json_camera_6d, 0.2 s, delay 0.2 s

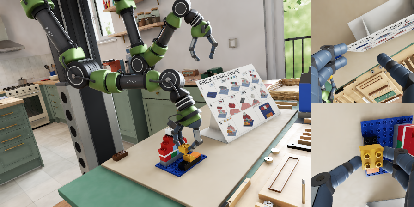R 115 150 772, 6 93 37, -67 -24 70, 26, tips 0 -8 144, 12 36 147, -12 36 146. L 221 -213 1018, 17 95 25, 99 -17 -1, 46, tips 0 32 146, 12 -30 146, -12 -31 147. Base. Camera 467, -17 -95 -25
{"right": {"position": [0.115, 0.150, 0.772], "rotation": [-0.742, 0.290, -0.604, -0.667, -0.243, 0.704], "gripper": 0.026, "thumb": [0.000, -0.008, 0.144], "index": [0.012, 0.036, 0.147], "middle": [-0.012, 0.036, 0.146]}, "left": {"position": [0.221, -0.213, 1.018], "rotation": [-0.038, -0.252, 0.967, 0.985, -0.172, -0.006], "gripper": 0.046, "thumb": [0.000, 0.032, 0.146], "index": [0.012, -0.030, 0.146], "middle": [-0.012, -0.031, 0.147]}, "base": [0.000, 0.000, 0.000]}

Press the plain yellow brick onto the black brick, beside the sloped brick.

{"right": {"position": [0.114, 0.176, 0.785], "rotation": [-0.742, 0.292, -0.603, -0.667, -0.236, 0.707], "gripper": 0.012, "thumb": [0.000, 0.004, 0.138], "index": [0.012, 0.022, 0.144], "middle": [-0.012, 0.021, 0.144]}, "left": {"position": [0.220, -0.213, 1.018], "rotation": [-0.038, -0.252, 0.967, 0.985, -0.173, -0.006], "gripper": 0.046, "thumb": [0.000, 0.032, 0.146], "index": [0.012, -0.030, 0.146], "middle": [-0.012, -0.031, 0.147]}, "base": [0.000, 0.000, 0.000]}
